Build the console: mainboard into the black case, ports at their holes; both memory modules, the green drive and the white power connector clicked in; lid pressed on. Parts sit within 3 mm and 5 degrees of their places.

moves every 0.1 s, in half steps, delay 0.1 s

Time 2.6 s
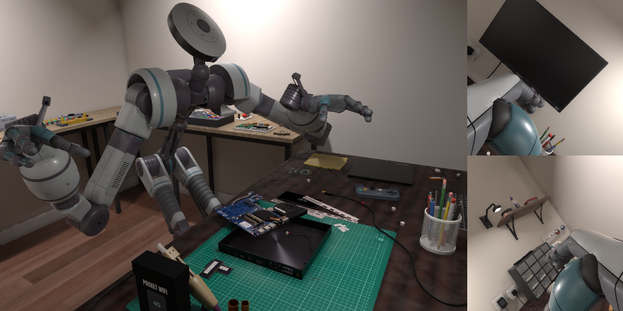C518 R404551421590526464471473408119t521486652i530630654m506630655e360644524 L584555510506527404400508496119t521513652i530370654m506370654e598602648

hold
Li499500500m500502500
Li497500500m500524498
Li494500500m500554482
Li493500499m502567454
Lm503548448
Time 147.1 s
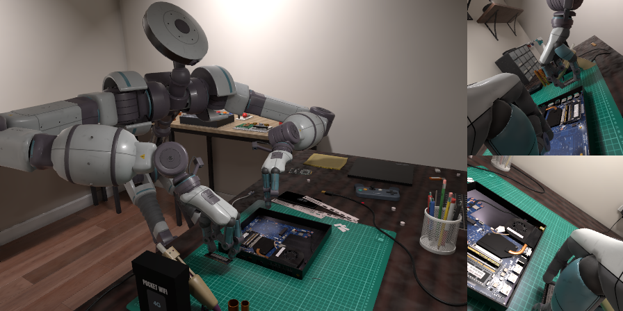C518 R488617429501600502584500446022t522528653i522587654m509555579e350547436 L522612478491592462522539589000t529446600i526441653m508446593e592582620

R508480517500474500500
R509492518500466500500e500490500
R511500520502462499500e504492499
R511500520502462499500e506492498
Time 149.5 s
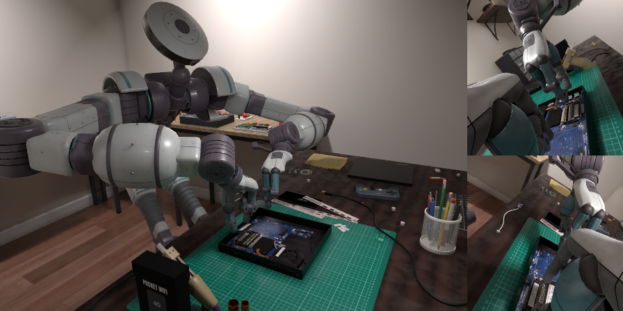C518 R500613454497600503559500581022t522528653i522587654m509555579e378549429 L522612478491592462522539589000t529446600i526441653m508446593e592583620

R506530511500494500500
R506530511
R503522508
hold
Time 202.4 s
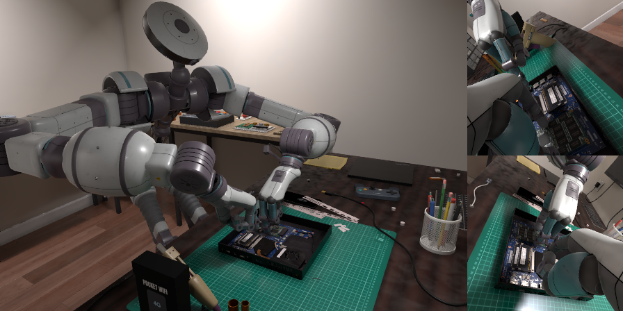C518 R497613430500600500580500560000t544596617i540635649m508550580e369549430 L523623466499600499553502585022t523472654i524414655m509444579e589584588

hold
L499504498
L496504498
L496504498500498500500
L493504498
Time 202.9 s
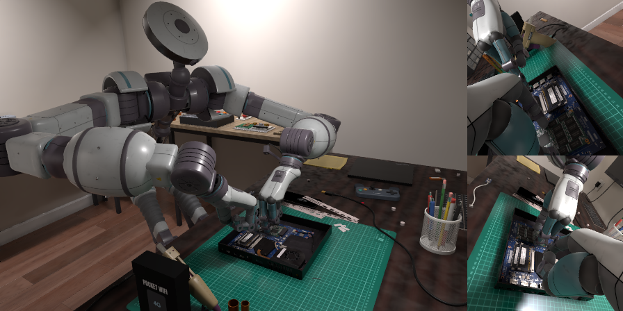C518 R497613430500600500580500560000t544596617i540636650m508550580e369549430 L523623466499600499552501585022t523472654i524414655m509444579e589584588

L492504496
L492504496
L493504495
L492504493
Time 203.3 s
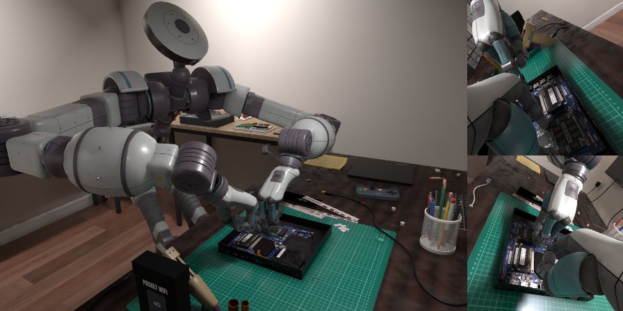C518 R497613430500600500580500560000t544596617i540636650m508550580e369549430 L522623466500600499551501586023t522473654i523415655m509444579e589584587

L491504492
L491504492
L492504493
L494504492
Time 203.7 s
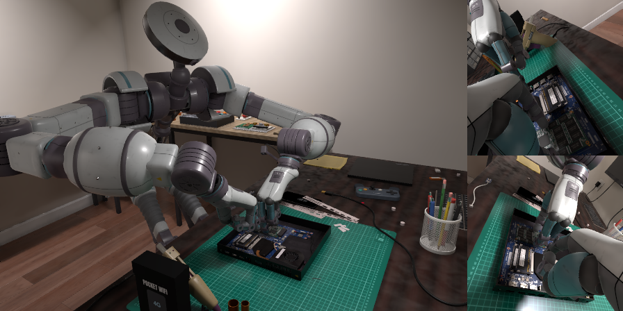C518 R497613430500600500580500560000t544596617i540636650m508550580e369549430 L521623465500600499551501586023t522474654i523416654m509444579e589584586

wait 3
L496504498
L494504499
hold
L493504501
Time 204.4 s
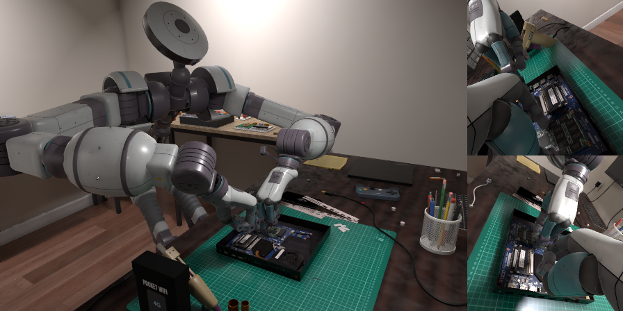C518 R497613430500600500580500560000t544596617i540636650m508550580e369549430 L521623464500600499551501586023t522474654i523417654m509444579e589584585

hold
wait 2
L497502500i503524492
L500500500t501476494i502517495m500501503
Lt500490498i500503499m500500507
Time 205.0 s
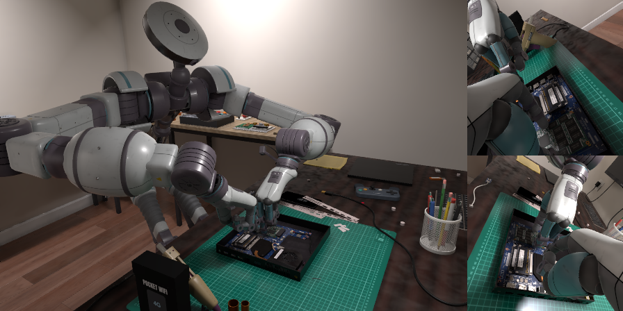C518 R497613430500600500580500560000t544596617i540636650m508550580e369549430 L520623465500600499551501586023t522474654i523416654m509444579e589584585

Lt500500499i499494500m500501512
Lt500502499i499492500m500501510
L499500498i499492501m500501505
L499500498500498500500t499501500i499497500m500500503
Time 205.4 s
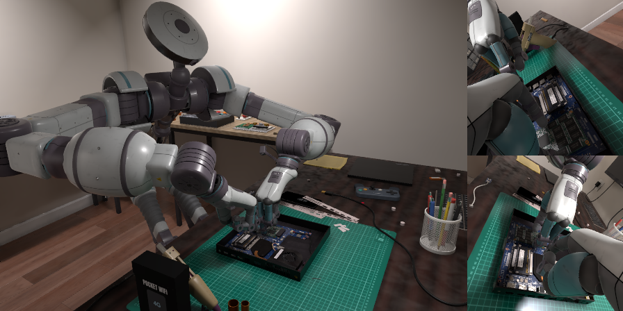C518 R497613430500600500580500560000t544596617i540636650m508550580e369549430 L520623465499600499552501586025t522475653i522412654m509446590e589584586

hold
hold
hold
hold
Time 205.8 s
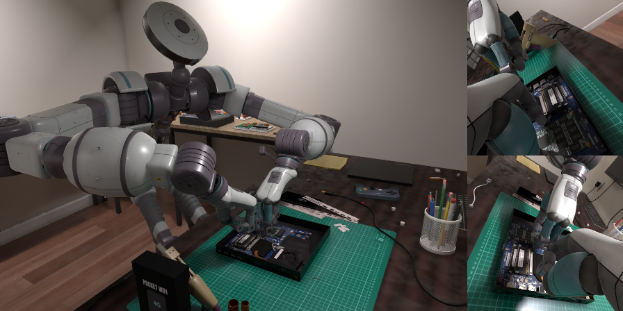C518 R497613430500600500580500560000t544596617i540636650m508550580e369549430 L520623465499600499551501586028t521476653i522408654m509446593e589584585

hold
L500498503
L498498504
hold
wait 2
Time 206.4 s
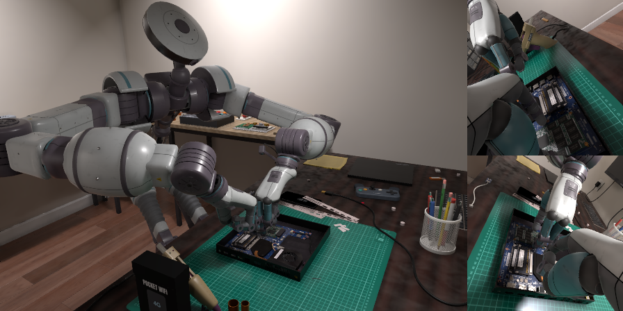C518 R497613430500600500580500560000t544596617i540636650m508550580e369549430 L520623465499600499551501586028t521476653i522408654m509446593e589584586

L500490500
L500480500
L501470502498500501500
L503468508497496502500
L508464519490486503500e513488538
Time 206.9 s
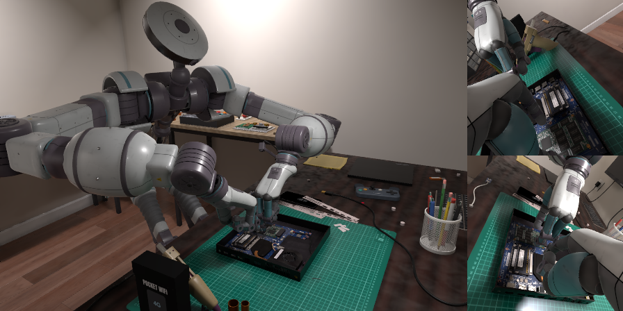C518 R497613430500600500580500560000t544596617i540636650m508550580e369549430 L520620465499600499551502586028t521476653i522408654m509446593e589583586

L511462530482478507500e516492564
L513458538478474507500
L514458540478474507500
L514458540478472507500
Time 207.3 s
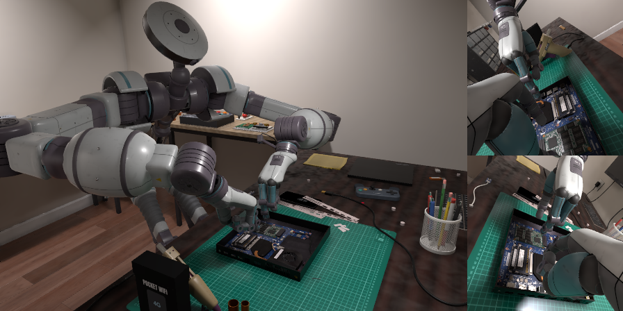C518 R497613430500600500580500560000t544596617i540636650m508550580e369549430 L522612470496599488539512591028t521476653i522408654m509446593e592581596

L514460537478472507500
L514460540478472507500
L511462537481476508500
L507474525487484506500
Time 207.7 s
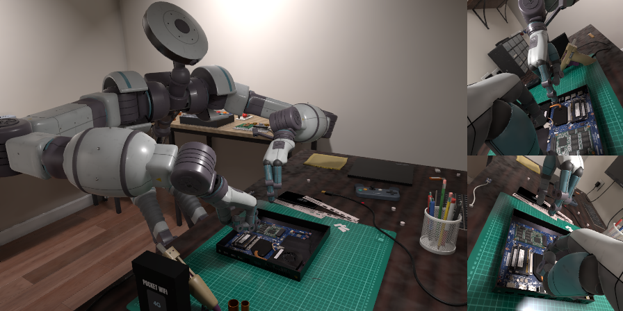C518 R497613430500600500580500560000t544596617i540636650m508550580e369549430 L524603477495596472520528594028t521476653i522408654m509446593e592583612

hold
hold
hold
hold
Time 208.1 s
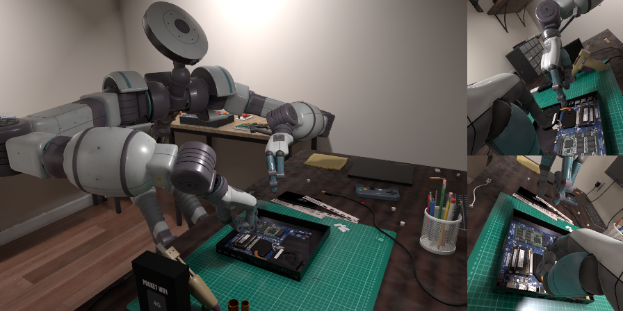C518 R497613430500600500580500560000t544596617i540636650m508550580e369549430 L525600480495594466513534593028t521476653i522408654m509446593e592584617

Lt500501501i500498501
Lt500509502i499489502
Lt500522502i500480502
Lt500531499i500470498
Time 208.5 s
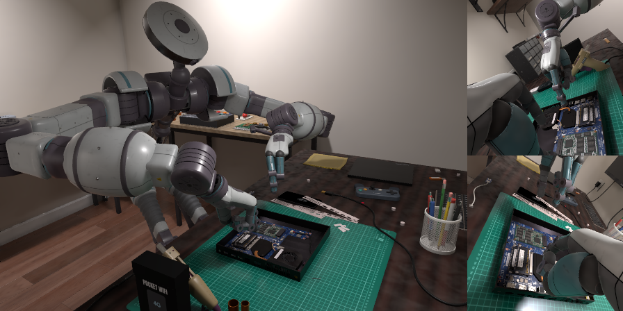C518 R497613430500600500580500560000t544596617i540636650m508550580e369549430 L525600480495594466513534593033t521478654i521404656m509446593e592584617

Lt501528497i501473496
hold
hold
hold
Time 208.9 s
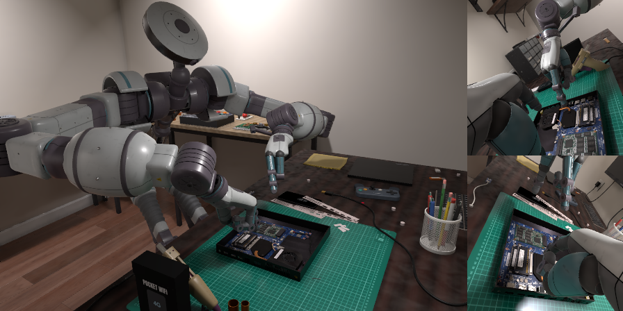C518 R497613430500600500580500560000t544596617i540636650m508550580e369549430 L525600480495594466513534593082t522511653i522372653m509446593e592584617

hold
Rt500498503i499500500
Rt498481519i494499502m500501502
Rt491443537i489496502m500502506
Rt483411534i486494503m501502509
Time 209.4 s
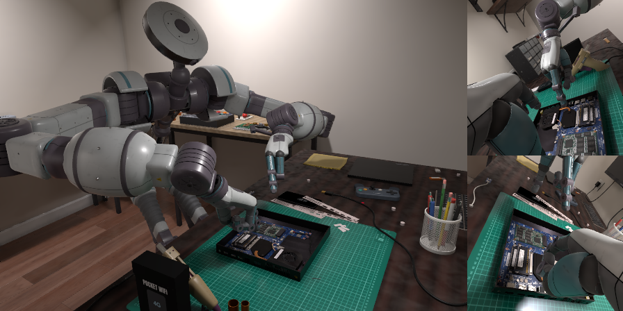C518 R497613430500600500580500560000t544592623i538636650m508550580e369549430 L525600480495594466513534593085t522513652i522370653m509446593e592584617

Rt483414516i489494502
Rt485443499i492497501m501502506
Rt491472494m500503505
Rm500502503
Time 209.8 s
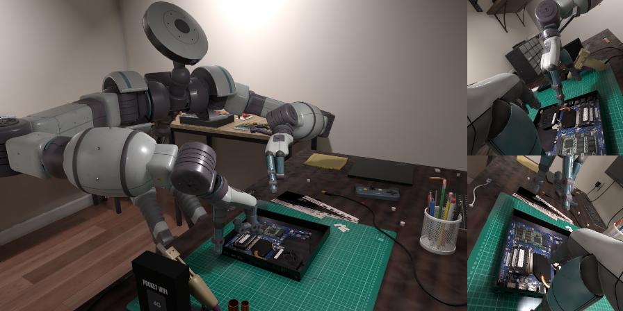C518 R497613430500600500580500560074t526497655i523630653m509552590e369549430 L525600480495594466513534593085t522513652i522370653m509446593e592584617

hold
Rt500499500
R500484500t500504501i500497501 L500494500t500493501i500503501
R500456500t500508501i500493501 L500486500t500489501i500507502
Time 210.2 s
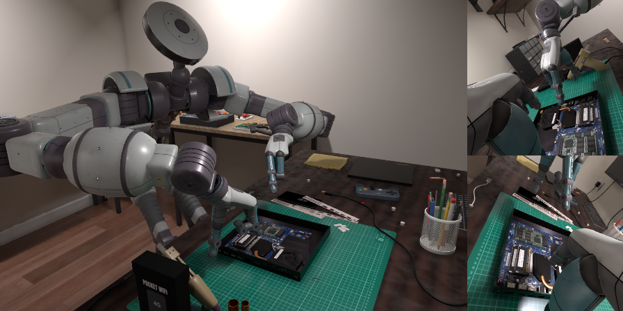C518 R497613430500600500580500560085t521486652i521628653m509554593e369549430 L525600480495594466513534593085t522513652i522370653m509446593e592584617

R500448500t500511501i500490501 L500482500t499487501i499510502
R500468500t500512501i500490500 Lt499489500i499510501
R500492500i500492499 Lt500489500i500509500
Rt500505499i500493499 Lt500489500i500509500
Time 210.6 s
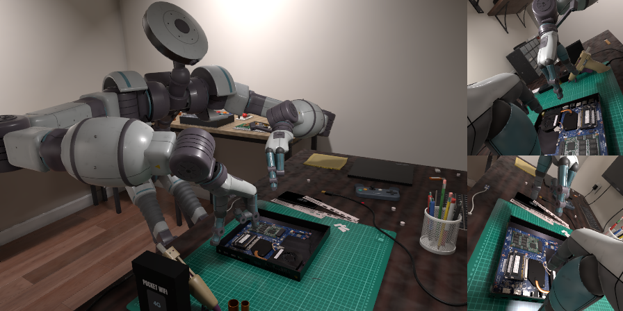C518 R497605430500600500580500560068t521497654i522616655m509554593e369547430 L525597480495594466513534593065t521499653i521381655m509446593e593583617

Rt500502498i500492500 Lt500490497i500510500
Rt500505499i500490496 Lt501490491i500511498
Rt500508500i501489491 Lt502489484i500510493
Rt500509499i501492490 Lt502493486i502510487
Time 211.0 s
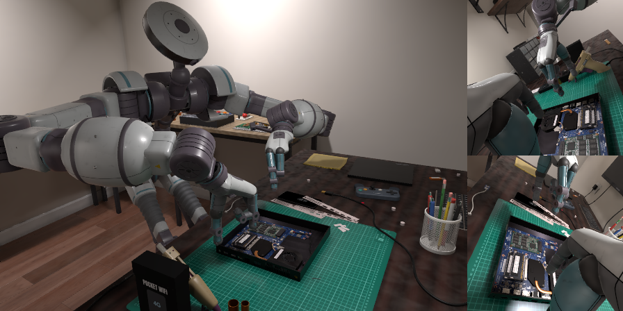C518 R497605430500600500580500560055t521504653i522605654m509554593e369547430 L525597480495594466513534593045t522485650i521394655m509446593e593583616

Rt501510493i501496492 Li501504492e503490500
Rt502511485i501497492 Li501503492e510472503
Rt502509490i500499500 L500498500t499500499i501502494e512456503
Rt500505501i501495496m500500498 Lt500500499e514450504
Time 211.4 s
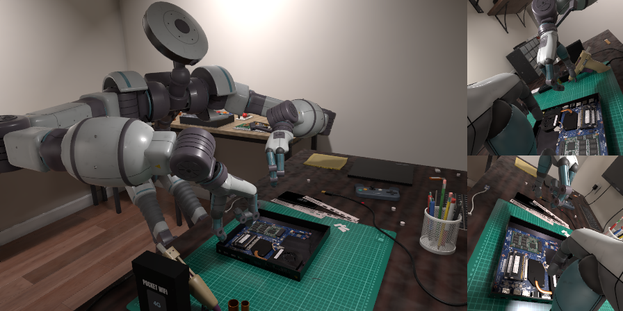C518 R497605430500600500580500560037t523517647i523596642m509554593e369547430 L525597480495594466513534593033t524478636i523403643m509446593e593580617

Rt500500499i501499497m500500501 Le511448501
Rt500500498i500501500m500500501 Le511450504
Rt500504495i500499502m500500498 Lt500500501e510450503
Rt500500495i500501499m500501500 Le508452501
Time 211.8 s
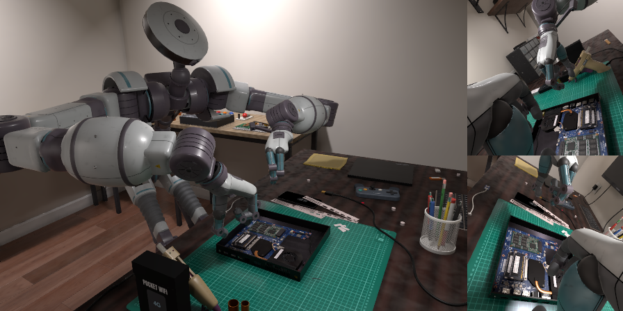C518 R497605430500600500580500560032t524521642i524594639m509554593e369547430 L525597480495594466513534593032t524478635i524406638m509446593e596570617

Rt499500500i500498498 Le507452499
Rt500502500i501496497m500500498 Le506450498
Rt500499500i499500500m500500501 Le506454501
Rt501503498i500498500m500499499 Le504454499
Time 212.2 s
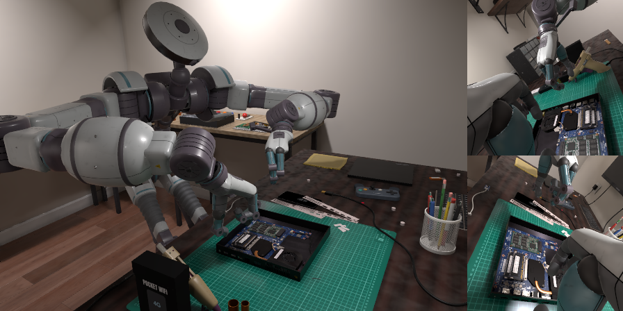C518 R497605430500600500580500560030t523523640i524592638m509555592e369547430 L525597480495594466513534593032t524478637i524406638m509446593e597561617

Rt501498497i500503500m500500502 Le502462496
hold
Rt500498498
hold
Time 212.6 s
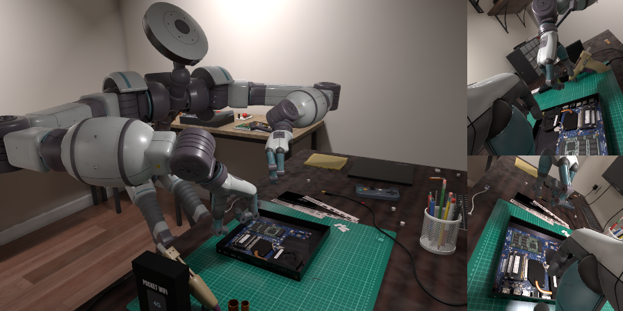C518 R497605430500600500580500560030t524523637i524593638m509554593e369547430 L525597480495594466513534593032t524478637i524406638m509446593e598554617

hold
B499501500
B496505503
B490512509
B483520515
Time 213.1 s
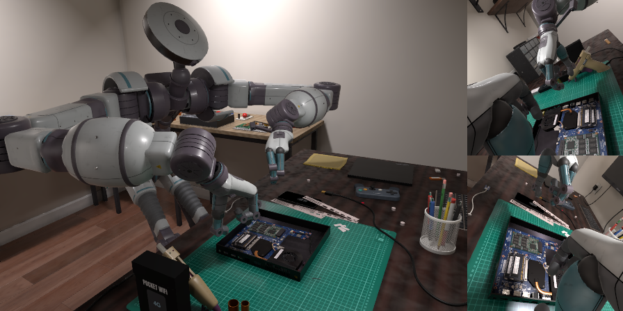C518 R498606431500600500580500560032t524522636i524594638m509555593e369547431 L526598481495594467512534593032t524478637i524406638m509446593e598554618

B476527520
B472532522
B470534524
B471533523
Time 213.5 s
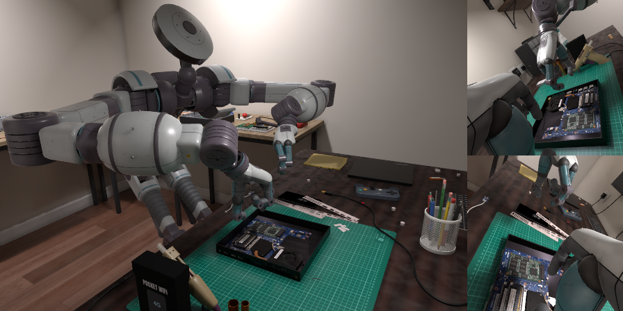C518 R510605451500600500576500565032t524522636i524594638m509555593e380547441 L535597502497594466507534594032t524478637i524406638m509446593e599554640

B474530522
B479525518
B486517513
B493509506
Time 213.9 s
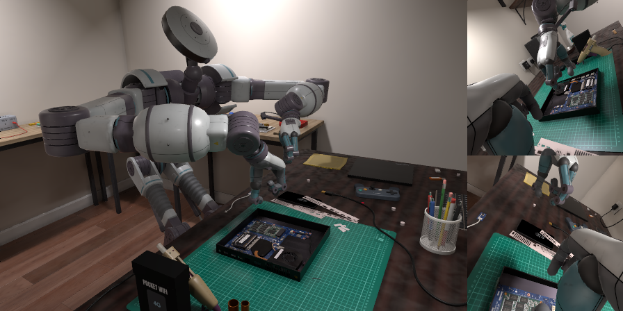C518 R521605472500600499572500569032t524522636i524594638m509555593e393547455 L543597524499594466502535594032t524478637i524406638m509446593e599554667

hold
hold
hold
hold
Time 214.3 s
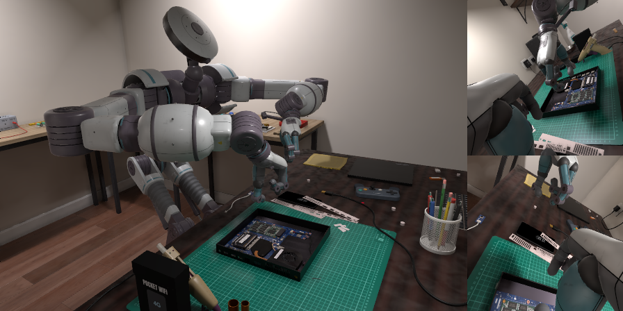C518 R522606473500600500572500569032t524522636i524594638m509555593e395547458 L544597525499594466501534594032t524478637i524406638m509446593e599554671

hold
hold
hold
R525502525502512499500e512490500 L540504515503500501500e493482535
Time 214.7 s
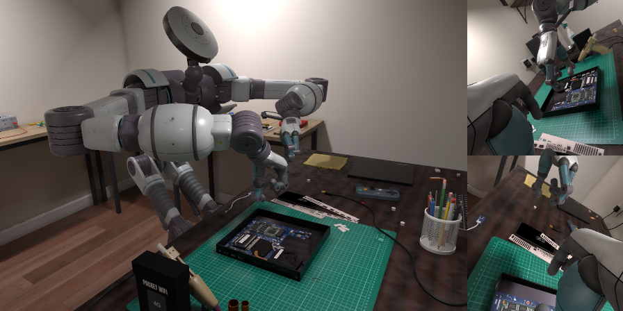C518 R522605473500600500572500569032t524522636i524594638m509555593e395547458 L544597526499594466501534594032t524478637i524406638m509446593e599554671

R551504549502526499500e526486500 L581508533506502501500e488474564
R567504567502534499500e538484498 L607508545506502501500e483466579
R567508567502534499500e538488498 L606514547507502503500
R566506565503534498500e548484499 L603510542507500503500
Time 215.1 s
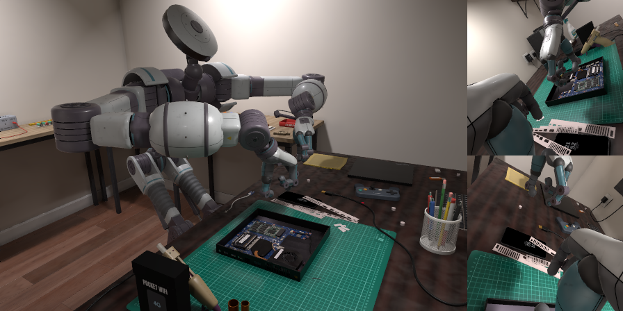C518 R532606483500600501583500556032t524522636i524594638m509555593e399545457 L559599532498595469502531595032t524478637i524406638m509446593e597550681

R564506562503534498500e551482499 L602510541508500502500
R563504565503534498500e552480501 L602510541507502500500
R564504566501534497500e560480503 L604510544506502501500
R566502565501534497500e566482504 L603510542506502501500
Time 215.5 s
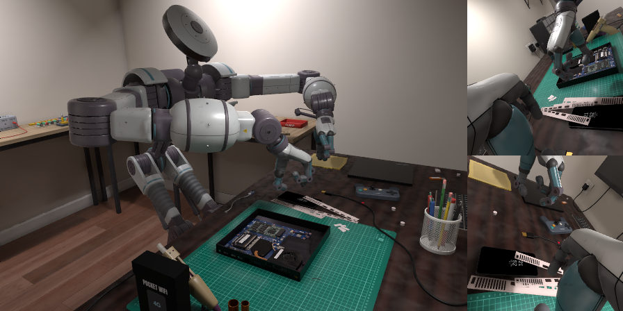C518 R544607495501600503594498535032t524522636i524594638m509555593e410542457 L579601540497596473503527596032t524478637i524406638m509446593e594546692

R564506566502532496500e570488507 L602514543508502502500
R566506565503534498500e573488509 L603510542508502502500
R566504565503534498500e581490514 L603508542508500502500
R564506566502534499500e585500516 L602512543507500500500
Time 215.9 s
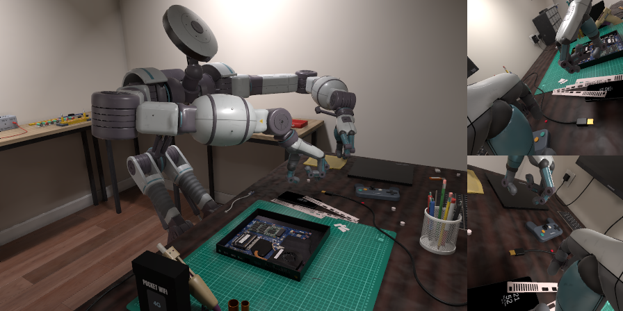C518 R557608508502600504599497512032t524522636i524594638m509555593e424538459 L600603549495597478504522597032t524478637i524406638m509446593e592546698

R566504565501534497500e587506519 L602510541507502500500
R565508564501534497500e589512523 L601514542507502500500
R565506564501534497500e592510528 L602512541507502500500
R565506564502534499500e595510533 L603508542507500500500
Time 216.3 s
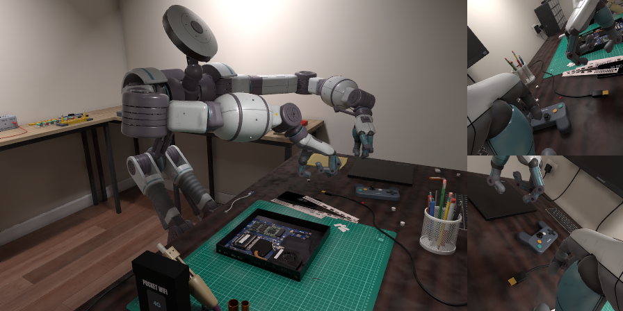C518 R570610521504600505599497489032t524522636i524594638m509555593e441539462 L620606558493598483505518598032t524478637i524406638m509446593e591548699

R564506566502532499500e600510540 L603510542508500502500
R564506566502532499500e597512544 L603512542
R566506565502534499500e600510552 L602512541507502500500
R563506565502534499500e598512557 L602512543507502500500
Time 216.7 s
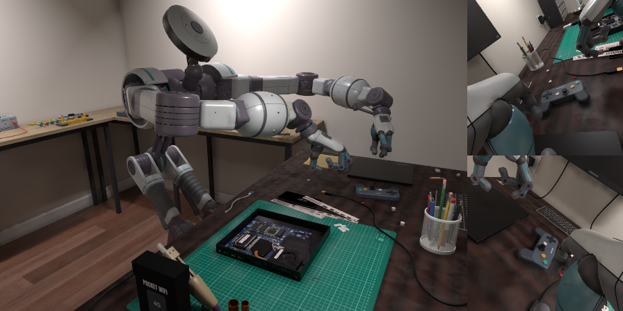C518 R583611533505600506594497467032t524522636i524594638m509555593e460541470 L641608567492599487505514599032t524478637i524406638m509446593e593549696

R564506566501534497500e596510561 L601510542507502500500
R563506565501534497500e595512566 L601512542507500500500
R563508565502534499500e594512574 L601512542508500502500
R565506564502534499500e590510578 L602512541509502499500
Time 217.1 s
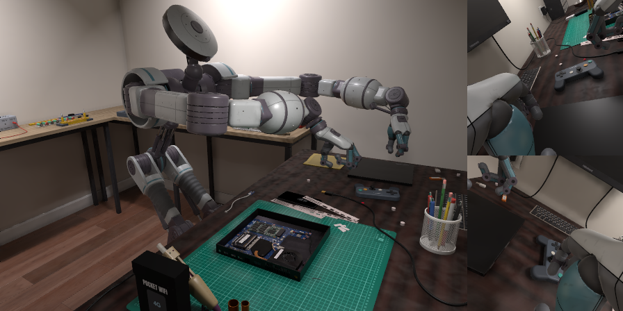C518 R596612546508600506583497445032t524522636i524594638m509555593e479543482 L661610575490599491506509599032t524478637i524406638m509446593e595550688

R565506564500532500500e585510582 L601512539509502499500
R561506561500530500500e579510583 L596512538509502499500
R556504557502528499500e570522579 L590510536507500500500
R539504541501522497500e547528558 L565508526
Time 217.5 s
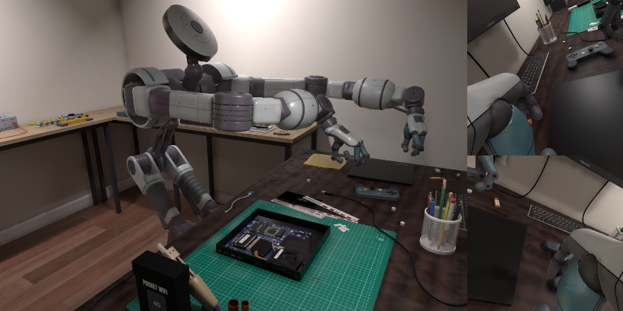C518 R609613558509600505569498428032t524522636i524594638m509555593e497546498 L681612584489599496508505600032t524478637i524406638m509446593e599551672

L531506512504500500500
hold
R499496498500500500500 L496496498503500498500
hold
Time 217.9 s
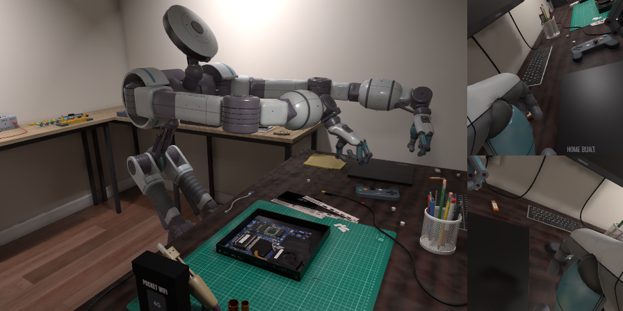C518 R613613562510599505564497423032t524522636i524594638m509555593e503549505 L687613586489599497508503600032t524478637i524406638m509446593e600552661

hold
R500502500
hold
R499500498 L501500497
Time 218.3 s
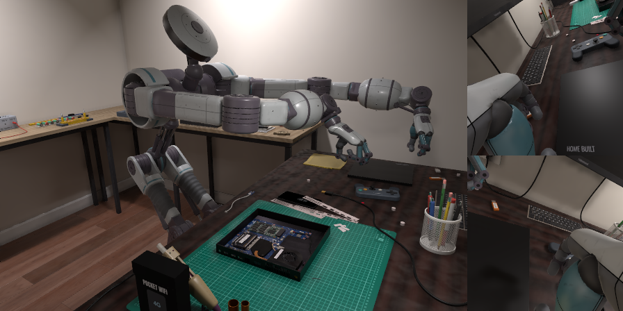C518 R613613562510599505564498423032t524522636i524594638m509555593e503549506 L687613586489599498507503600032t524478637i524406638m509446593e600552661

R499500498
hold
hold
hold
R500504500 L500504500
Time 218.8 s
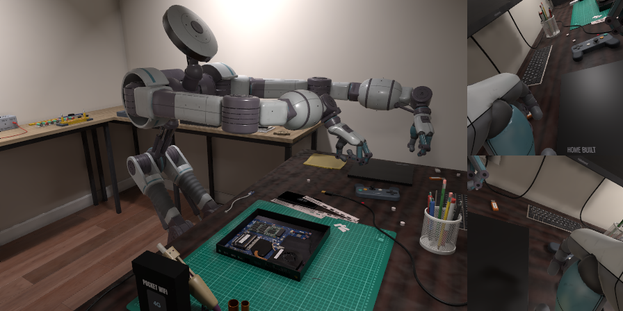C518 R613613562510599505564498423032t524522636i524594638m509555593e503549505 L688613586489599498507503600032t524478637i524406638m509446593e600552661

R504524502500502500500e501534506 L500522500500502500500
R508544505e503566512 L503544501
R509560506500504500500e503584517 L507558500500504500500
R508558505e500578516 L508556502
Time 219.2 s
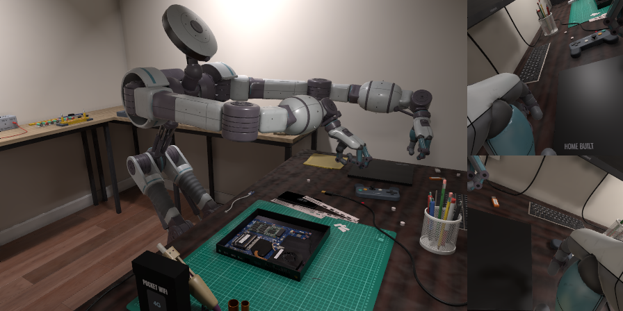C518 R614618563509599505563498422032t524522636i524594638m509555593e503555506 L688618586489599498508503600032t524478637i524406638m509446593e600554659

R505538504e500550512 L502534499
Re498522504 L501510502
L498498501
hold
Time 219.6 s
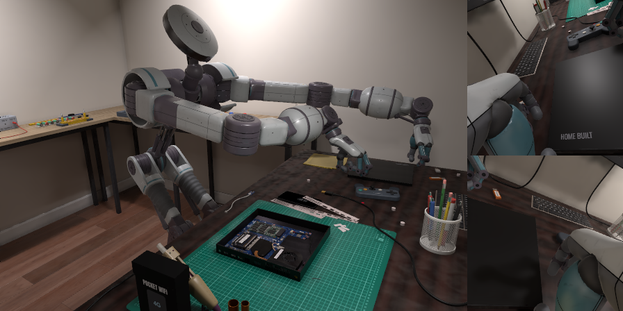C518 R615625563510599505562498422032t524522636i524594638m509555593e503566509 L689624586489599498510503599032t524478637i524406638m509446593e600557655

hold
R502510499500502500500 L502512499
R500518500 L501518497
R500526500 L500524496500502500500
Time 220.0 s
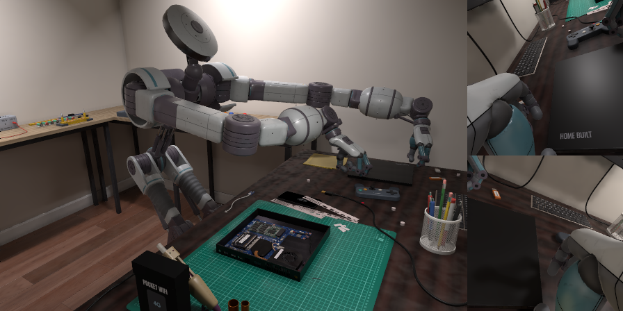C518 R614626563510599504562497421032t524522636i524594638m509555593e503566509 L689626586489599498510503599032t524478637i524406638m509446593e600558655

R502524499 L501522497
R502516499 L501516497
hold
hold
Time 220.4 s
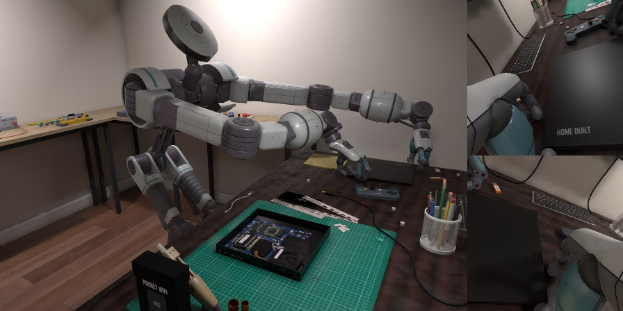C518 R615630563510599504562497421032t524522636i524594638m509555593e503569509 L689629585489599498510503599032t524478637i524406638m509446593e600560652

hold
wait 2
R500502500 L500502500
R500504500 L500504500
L500506500
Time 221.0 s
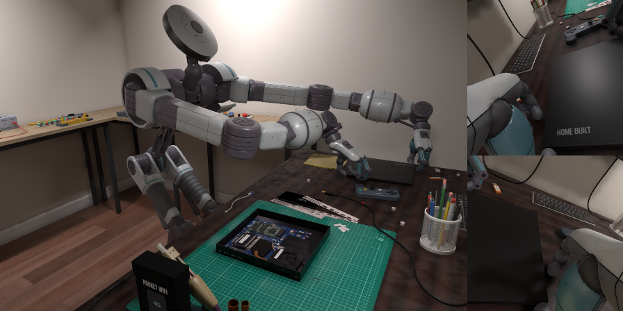C518 R615630563510599504562497421032t524522636i524594638m509555593e503569509 L689629585489599498511503599032t524478637i524406638m509446593e600560652

R500506500 L500508500
L500508500
L500510500
Rt500499501
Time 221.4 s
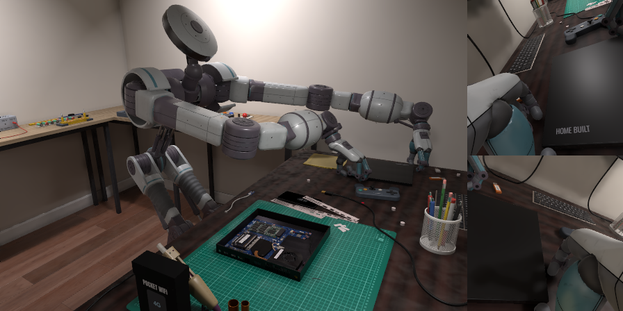C518 R614630563510599505562497421031t524523635i524594638m509555593e503570509 L689630586490599498511503599031t523478636i524406638m509446593e599561651

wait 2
R504504500 L496508498
R508504502 L492508495
R514504503t500499502 L488506496t501501501
R515504505 L488506496
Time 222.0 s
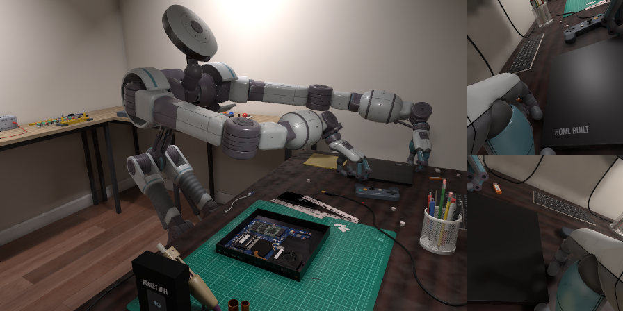C518 R615630563510599505561498421032t523522636i524594638m509555593e503570510 L688630585490599499511502599031t523478636i524406638m509446593e600561653

R514504503 L489506497t502501501
R512506504 L491506496
R512506504t504500501i500501500 L491508496t503501501
R512508504 L490508495
